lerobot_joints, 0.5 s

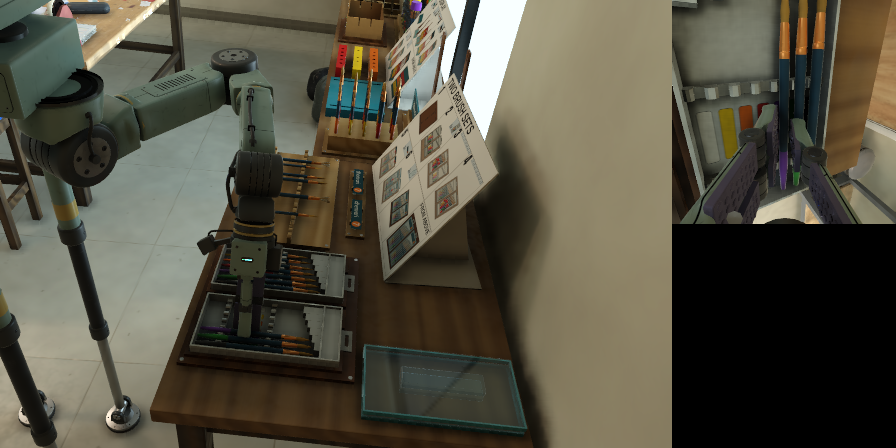R joints -60 94 87 138 -100 -64 -77, 543 -159 836, 0 -43 -90, 0 -90 43, 10. Torso joints 618. Base. Camera 661 -756 1517, 1 79 -61, 99 6 10
{"j1.pos": -59.9, "j2.pos": 93.6, "j3.pos": 87.4, "j4.pos": 138.4, "j5.pos": -99.9, "j6.pos": -63.8, "j7.pos": -77.1, "grip.pos": 9, "t1.pos": 618.2, "forward.pos": 0.0, "left.pos": 0.0, "turn_left.pos": 0.0}

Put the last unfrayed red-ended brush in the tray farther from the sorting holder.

{"j1.pos": -60.9, "j2.pos": 94.1, "j3.pos": 85.0, "j4.pos": 138.3, "j5.pos": -102.3, "j6.pos": -65.1, "j7.pos": -76.3, "grip.pos": 11, "t1.pos": 618.2, "forward.pos": 0.0, "left.pos": 0.0, "turn_left.pos": 0.0}
